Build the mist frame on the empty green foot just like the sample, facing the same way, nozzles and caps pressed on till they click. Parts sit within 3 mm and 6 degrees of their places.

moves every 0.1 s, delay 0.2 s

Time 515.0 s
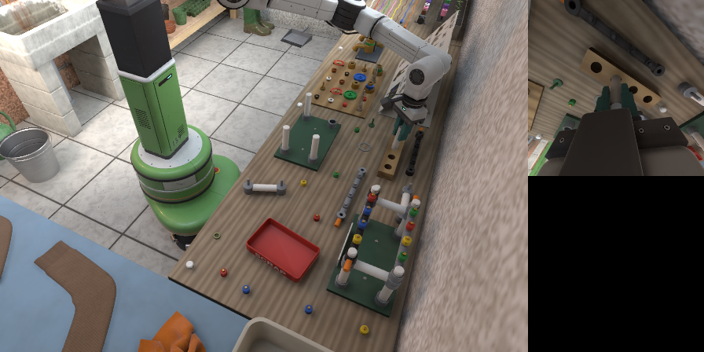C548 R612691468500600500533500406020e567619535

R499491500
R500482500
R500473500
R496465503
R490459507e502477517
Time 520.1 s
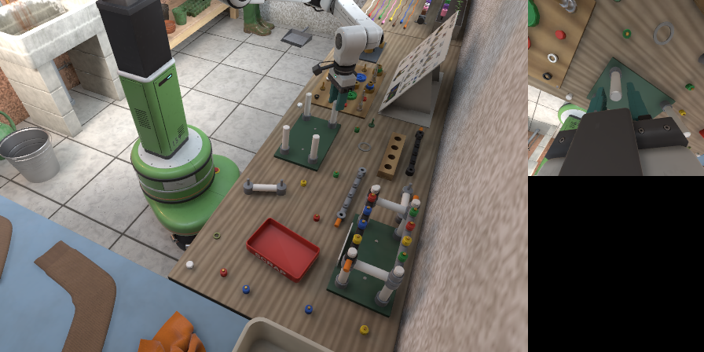C548 R564682499499600500533500406039e550619580

R468488461500506500500
R465500458500506500500
R465505457500506500500e519509449
R465507457500506500500e517507446
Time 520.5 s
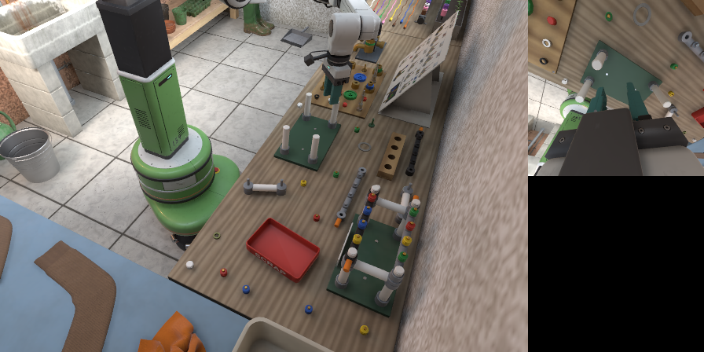C548 R554670487500600500527500404039e558614569

R465507457500506500500e514507444
R465507458500506501500e509509442
R465507458500506500500e505509441
R465507457499506500500e500509440
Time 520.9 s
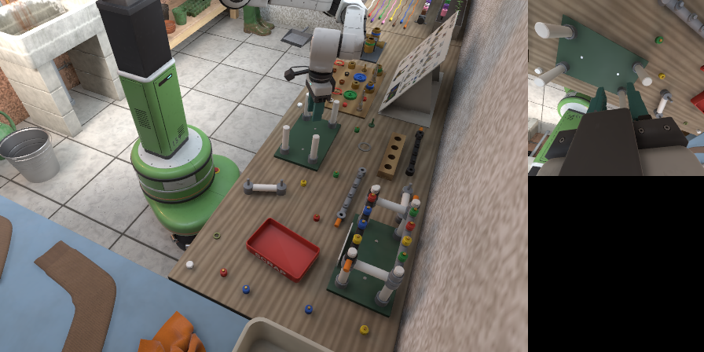C548 R539673468500600500518500402039e566617546

R465507457499506500500e497507441
R465507457500506500500e493507441
R465506457500506500500e489506442
R465508458499506500500e485505445
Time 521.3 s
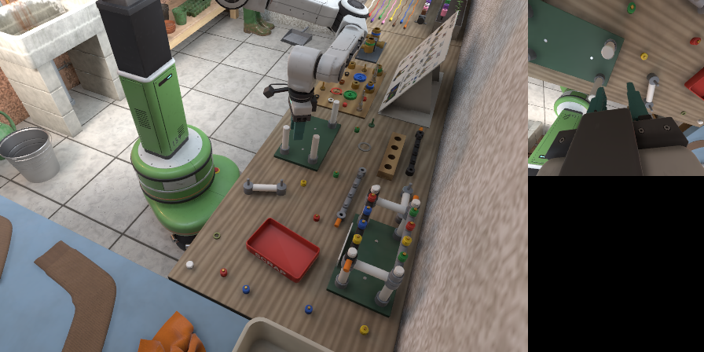C548 R524676450500600500509500400039e567620521

R466511459499506500500e482505448
R470519464499505500500
R478529474500503500500
R488531485500502500500
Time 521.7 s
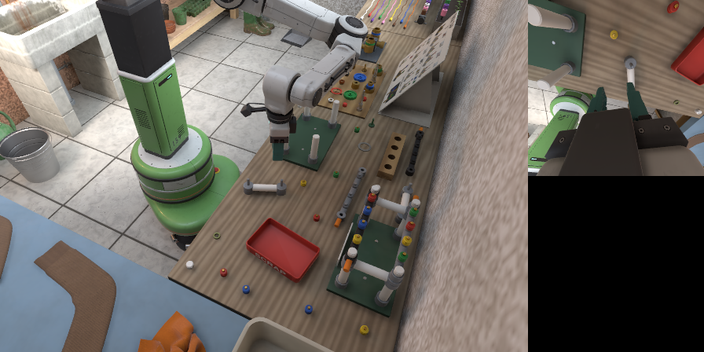C548 R509680432500600500501500400039e561623496

R495523493
R499513499
R500506500
R500501500
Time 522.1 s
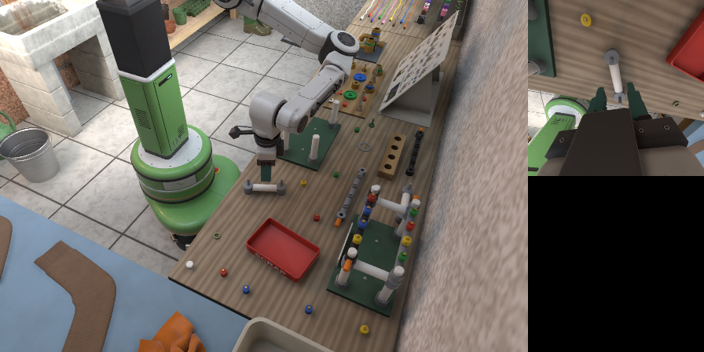C548 R503691424500600501497501400039e555629488

hold
hold
R500500500
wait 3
R500505501
R499511501e499503501
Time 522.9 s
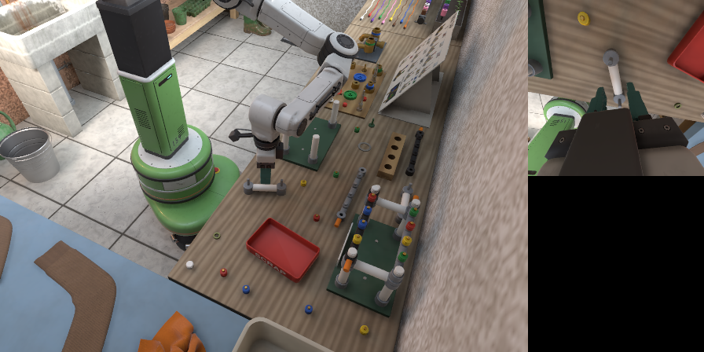C548 R503693424500600500497500400039e554630488

R499518500e498506501
R499523500e496509501
R499525500
R500523500
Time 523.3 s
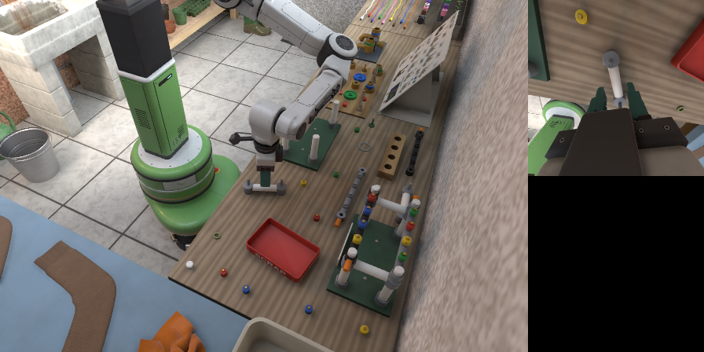C548 R503697424500600500497500400039e554632488

R500519500
R500513501
R500507500
R500503500
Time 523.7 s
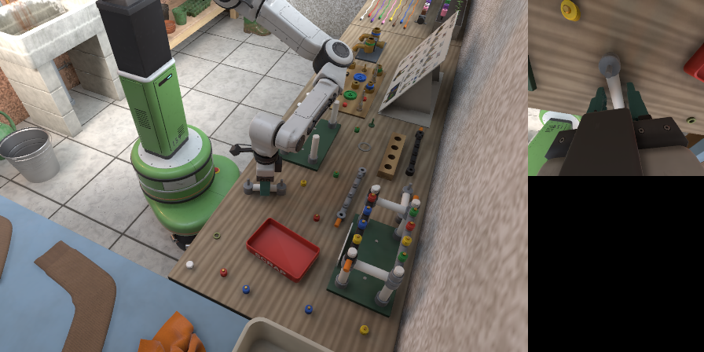C548 R503708424500600501497501400039e552637489

hold
hold
hold
R499499500500500500494
